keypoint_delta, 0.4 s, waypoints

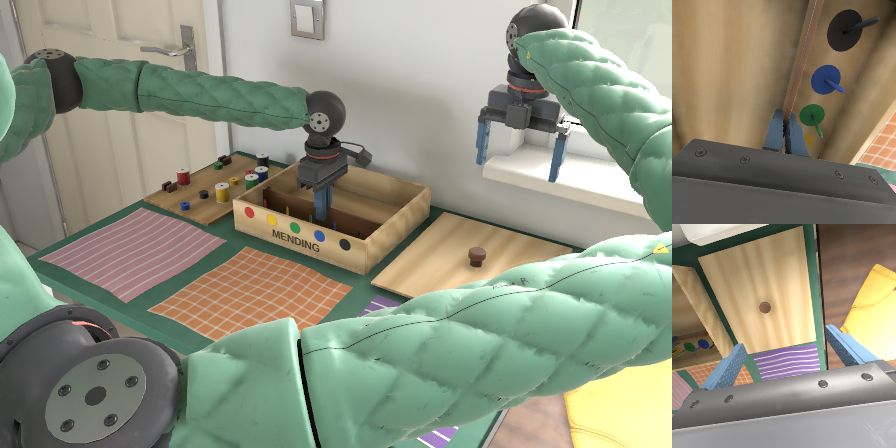R 296 438 964, 0 100 0, 84 0 -54, 110. L -24 629 1149, 0 100 0, -54 0 -84, 5. Base. Camera 671, 0 50 87, 100 0 0

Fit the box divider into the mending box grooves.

R500500500 L500501499490501487509501515 B500500500
